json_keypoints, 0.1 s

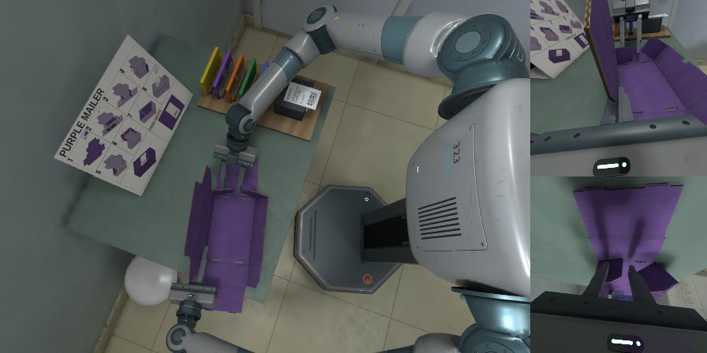R 559 -90 45, 14 62 -77, -98 22 0, 45. L 625 120 47, -3 -90 -43, -100 3 1, 2. Base. Camera 423 118 1055, 2 -24 -97, -100 -7 -1
{"right": {"points": [542.5, -164.4, 137.5, 590.8, -97.1, 44.9, 527.9, -83.0, 44.7]}, "left": {"points": [627.8, 228.6, 97.8, 613.3, 120.3, 46.9, 635.7, 119.7, 46.7]}, "base": [0.0, 0.0, 0.000]}

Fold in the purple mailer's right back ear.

{"right": {"points": [520.8, -112.9, 137.9, 584.8, -59.6, 45.7, 527.8, -29.7, 45.9]}, "left": {"points": [627.1, 228.8, 97.8, 616.2, 120.2, 47.1, 636.2, 120.0, 47.0]}, "base": [0.1, 0.1, 0.000]}
